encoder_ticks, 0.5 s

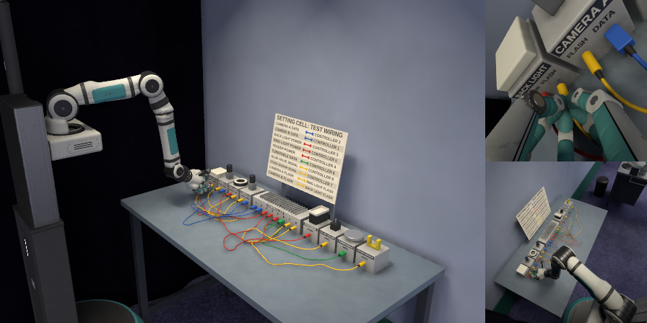R joints 16 74 100 150 50 22, 678 -73 861, 80 18 -57, -60 19 -78, 6, tips 0 -9 146, 11 -3 146, 8 9 146, -7 9 146, -11 -3 146. Torso joints 878. Base. Camera -466 -1829 1748, 58 74 -34, 79 -62 0
2228,2893,3182,3750,2618,2299,6,0,-9,146,11,-3,146,8,9,146,-7,9,146,-11,-3,146,878,0,0,2048

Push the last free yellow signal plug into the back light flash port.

2220,2952,3157,3819,2757,2249,0,0,-3,143,1,0,140,2,3,141,-1,2,141,-1,0,140,878,0,0,2048
